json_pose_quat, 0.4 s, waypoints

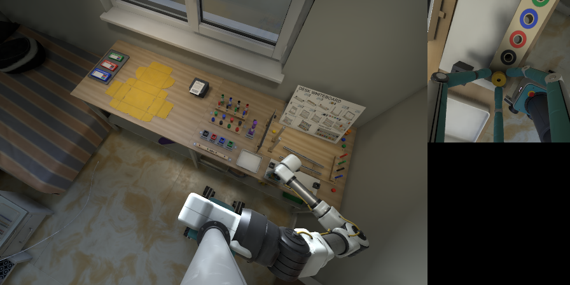R 403 -226 51, 0 0 -100, -100 10 0, 31, tips 0 -22 199, 19 11 199, -19 11 200. Base. Camera 26 14 1254, 33 16 -93, 42 -91 0
{"arm": {"position": [0.403, -0.226, 0.051], "rotation": [0.001, -0.671, 0.741, 0.001], "gripper": 0.031, "thumb": [0.000, -0.022, 0.199], "index": [0.019, 0.011, 0.199], "middle": [-0.019, 0.011, 0.200]}, "base": [0.000, 0.000, 0.000]}

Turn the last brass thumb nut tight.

{"arm": {"position": [0.404, -0.226, 0.050], "rotation": [0.002, -0.684, 0.730, 0.002], "gripper": 0.026, "thumb": [0.000, -0.018, 0.199], "index": [0.016, 0.009, 0.199], "middle": [-0.016, 0.009, 0.200]}}
